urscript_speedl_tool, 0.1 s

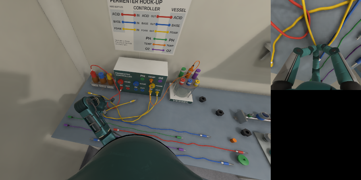R -227 664 326, 2 100 5, -26 5 -96, 0, tips 0 -6 152, 9 5 153, -5 3 153. Base. Camera 695, 0 79 61, 100 0 0

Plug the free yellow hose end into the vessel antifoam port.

speedl(in_tool([0.001, 0.001, 0.070, 0.00, 0.00, 0.00]), a=5)
rq_move(214)
set_thumb([0.000, 0.000, 0.000])
set_index([0.000, 0.000, 0.000])
set_middle([0.000, 0.000, 0.000])
set_base([0.000, 0.000, 0.00])
